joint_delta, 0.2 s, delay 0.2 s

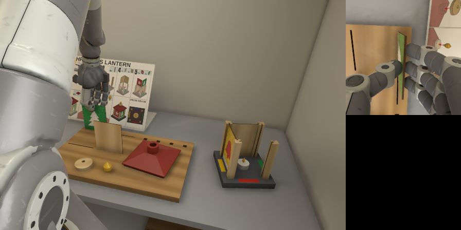R joints -40 45 17 82 -24 53 15, 468 544 138, 3 17 -98, 88 47 11, 0, tips 0 -13 177, 30 11 178, 0 10 179, -30 11 179. Torso joints 753. Camera 61 -220 537, 67 58 -46, 67 -74 5

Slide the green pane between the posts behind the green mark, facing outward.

R502481502493498531487499t500525487i500488495m500486494r500486494
